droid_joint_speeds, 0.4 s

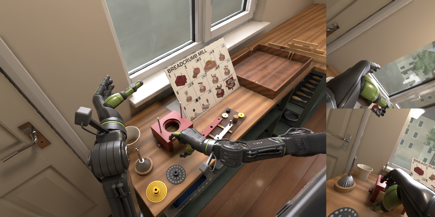R joints 27 21 -64 118 -25 -64 76, 459 43 85, 51 37 -78, 82 4 56, 44, tips 15 5 125, 15 84 125, 6 44 74, -10 41 65, -22 39 59. L joints 33 18 -1 128 34 -64 103, 529 147 416, 50 -86 14, -87 -49 10, 96, tips 15 12 123, 21 -106 124, 4 -106 125, -13 -107 122, -28 -104 102. Torso joints 425. Base. Camera 109 237 682, 66 -31 -69, -54 -83 -13

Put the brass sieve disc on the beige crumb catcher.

[0.09, -0.28, 0.10, -0.14, 1.01, -0.06, 0.09, 0.70, 0.000, 0.030, 0.000, 0.000, -0.017, 0.000, 0.000, 0.000, 0.000, 0.000, 0.000, 0.000, 0.000, 0.000, 0.000, 0.00, 0.00, 0.00, 0.00, 0.00, 0.00, 0.00, 0.00, 0.000, 0.000, 0.000, 0.000, 0.000, 0.000, 0.000, 0.000, 0.000, 0.000, 0.000, 0.000, 0.000, 0.000, 0.000, -0.001, 0.000, 0.000, 0.000]
